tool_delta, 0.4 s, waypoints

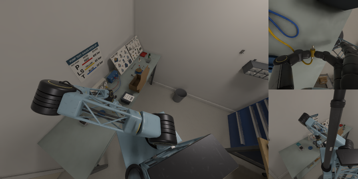R -202 945 414, 15 98 -15, 94 -19 -29, 8, tips 0 -19 157, 30 95 176, 0 13 159, -30 94 176. Base. Camera 986, 0 80 60, 100 0 0

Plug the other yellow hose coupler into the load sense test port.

R533501519505501490492t500508496i500500500m500488494r500500500 B500500500
